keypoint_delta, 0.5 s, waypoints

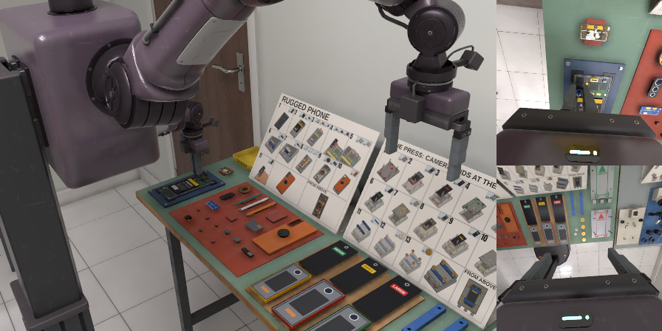R 254 385 723, 0 100 0, 57 0 -82, 110. L -216 797 1496, 0 100 0, 57 0 -82, 13. Base. Camera 838, -3 47 88, 100 6 0

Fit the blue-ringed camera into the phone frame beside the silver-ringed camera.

R500500499500500500500500500 L497521495497500506504500496 B500500500
